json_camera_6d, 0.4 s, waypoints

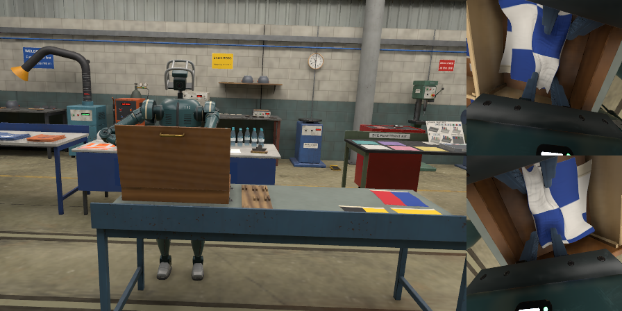R -565 161 2280, 9 99 -6, -8 -5 -100, 26. L -477 164 2267, -20 98 -5, 8 7 99, 26. Base. Camera 663, 3 -98 -20
{"right": {"position": [-0.565, 0.161, 2.280], "rotation": [0.993, -0.092, -0.076, -0.081, -0.055, -0.995], "gripper": 0.026}, "left": {"position": [-0.477, 0.164, 2.267], "rotation": [-0.977, -0.190, 0.094, 0.082, 0.070, 0.994], "gripper": 0.026}, "base": [0.000, 0.000, 0.000]}

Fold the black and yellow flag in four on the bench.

{"right": {"position": [-0.566, 0.096, 2.262], "rotation": [0.994, -0.082, -0.071, -0.075, -0.044, -0.996], "gripper": 0.026}, "left": {"position": [-0.463, 0.101, 2.249], "rotation": [-0.979, -0.184, 0.086, 0.076, 0.062, 0.995], "gripper": 0.026}, "base": [0.000, 0.000, 0.000]}
